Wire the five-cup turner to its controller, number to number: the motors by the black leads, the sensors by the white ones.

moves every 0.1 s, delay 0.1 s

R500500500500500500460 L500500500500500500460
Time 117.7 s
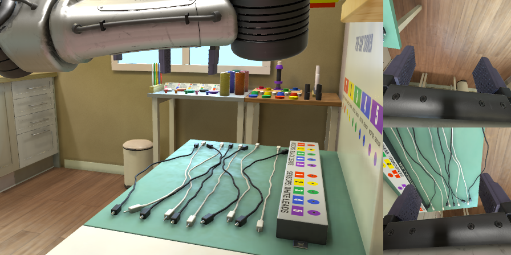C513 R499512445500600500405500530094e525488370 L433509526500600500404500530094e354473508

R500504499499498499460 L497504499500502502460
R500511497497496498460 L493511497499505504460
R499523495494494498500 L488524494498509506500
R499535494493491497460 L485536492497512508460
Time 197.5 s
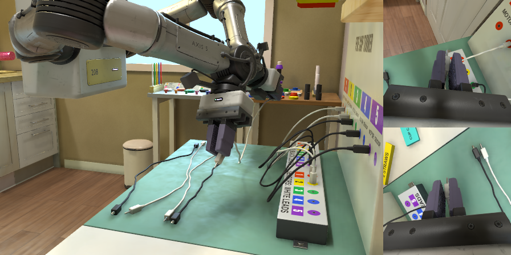C513 R515544411484587453423519561010e456484389 L564529505568549554565492425010e520460547

R525485503513508487500 L515493458498520498500e502510495
R525497502513509487500 L513499457498520498500e504517495
R526504502513509487500 L511501455497521498500e505519495
R527506503513508487500 L509501455497521499500e502515493
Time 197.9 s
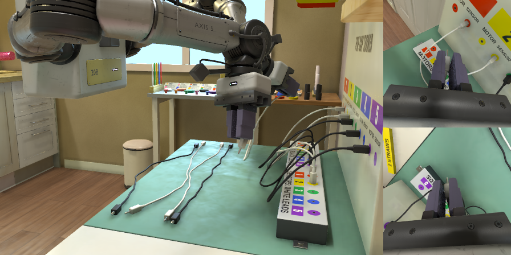C513 R526541412496596472436520574010e455485388 L570527487582549530541488409010e521466544

R529505502513508486500 L507500454497521499500
R530503502513508486500 L504500453498520499500
R530502501513509487500 L502500453498520498500e498513489
R530500501513509487500 L500500454497521498500e501517492
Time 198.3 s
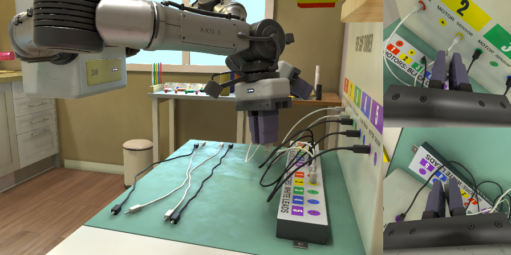C513 R538542413513599490449515585010e456489388 L572526468588548504513485402010e520470539

R531501501513508487500 L499500456497521499500
R531509504512508486500e506510503 L497500460497520499500
R530519507512509486500 L497502464497520499500
R527528511512508487500 L501509470498517499500
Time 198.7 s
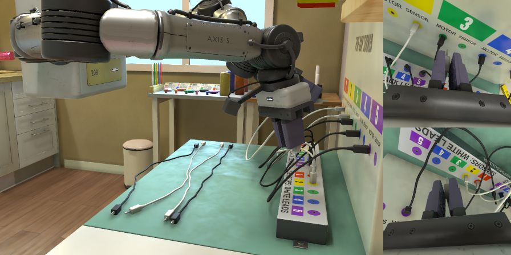C513 R549544414529596503461509592010e458492389 L572526453587546480487482402010e520474537

R524533513512507488500 L507516477498514499500
R517531510508505492500 L513522484499508500500e503530496
R509525505504503496500 L517525491e502534494
R503514502 L515522495
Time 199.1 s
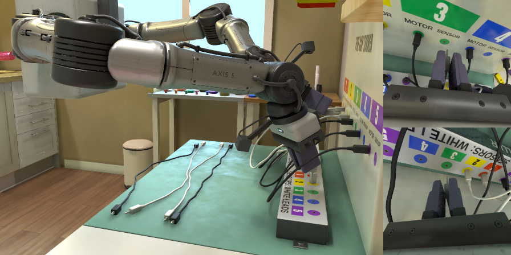C513 R558556418542590513470500595010e460501391 L575532444583545465471481406010e520482535

R500506500 L509515497
R500501500 L504507499
L502503500
hold
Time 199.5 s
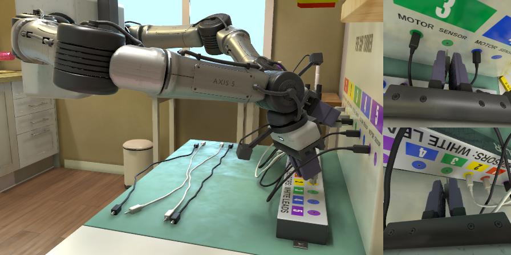C513 R559559418543589513471500596010e461503392 L579537443583545465471481406010e520489533

hold
hold
R500504500500500499500 L504501499500500501500
R501508500501499498500 L508501498
R500509500 L509500497500500501500
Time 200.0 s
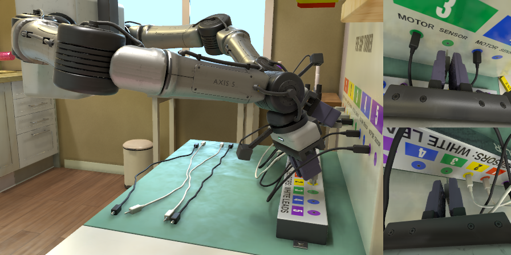C513 R559560418543589513471500596010e461504392 L580537442582545465471480406010e519490532

R500507500 L507500497
R500506500 L506500498
R500507500499501501500 L507500499
R499511500 L510499499499500499500
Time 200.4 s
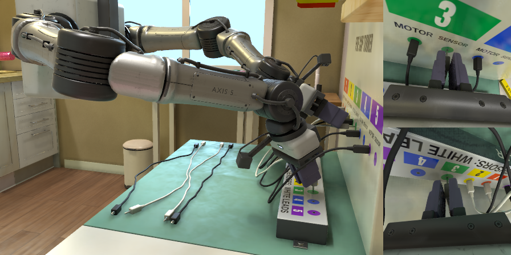C513 R559563418544589514470500595010e461506392 L583537441582546465471480406010e518492531

R498514499499500502500 L514497499499500498500
R498515499499500504500 L514496500499499497500
R497514499 L513496501
R498507499500500502500 L507497501500499498500
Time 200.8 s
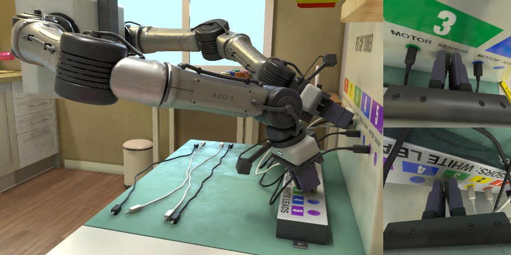C513 R559566418544589513470500596010e461507393 L586538441582546464471479407010e518494529

R499502500500500500500 L502498501500499499500
R499501500 L501499501500499500500
hold
hold
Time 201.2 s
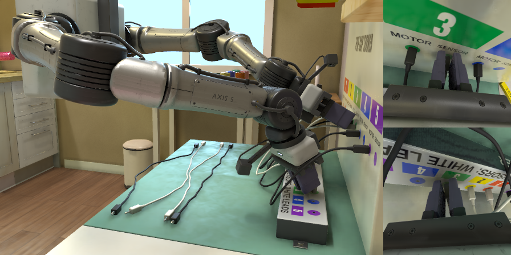C513 R559566418544589513471500596010e461507392 L586538441581546465471480407010e518494529

R500501500500500500510 L501499501500500499510
hold
hold
R500500500
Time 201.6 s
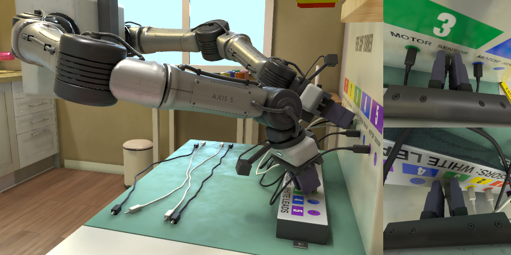C513 R559566418544589513471500596020e461507392 L586537441582546465471480407020e518494530

R500498500 L498499500
R497490499e497492497 L494495501
R495480498e496486495 L489489504
R492464497 L482480509500499500500
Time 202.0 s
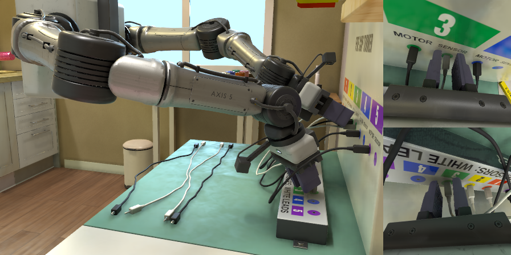C513 R558562418544589513471500596020e460504391 L584535442582545465471480407020e519490532

R487454496500499501510 L476474516501496500510
R479452495497498503500 L476476528501491501500e508466521
R472460496494496506500 L479485538502485501500e505470519
R465476499491494509500 L484494546503481501500
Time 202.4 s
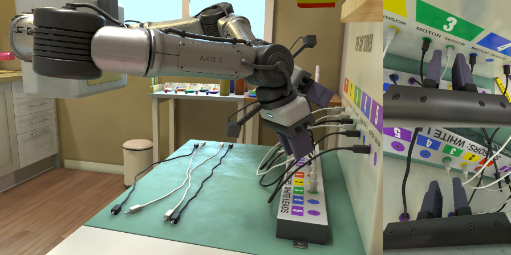C513 R551545416542590512469502595020e455498388 L575526450584546472479480404020e522481538

R460493501489493512500 L486500547503480502500
R458502502487492514500 L486502548503480502500
R459505503487491514500e491491496 L484502548503480502500
R460505502487491513500e492489497 L482502548503479501500
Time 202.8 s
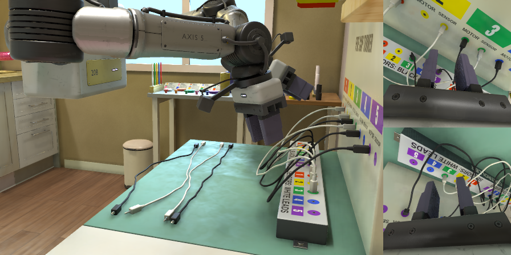C513 R533542417523597498456512589030e448491384 L568526472587549501510485402030e524473547

R460503501487492513500 L479502548503479501500e503492514
R460502500487492514500 L477502548503479502500e503493513
R461499501487491514500 L476501547503479502500e503493513
R462498500487491514500 L475505545503480502500e501492509
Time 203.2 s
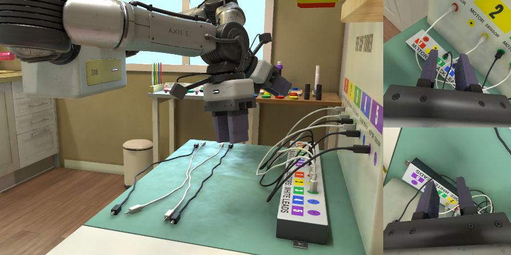C513 R518543417509598484445518581030e445488383 L560526489583550525535488407030e525470551

R462496499487492514500 L475509544503480501500e496484503
R463496498487492513500 L478517542503479501500e495488497
R466497498487491513500 L482527539503479502500e497498494
R472504497487491514500 L484533536503479502500e500508493
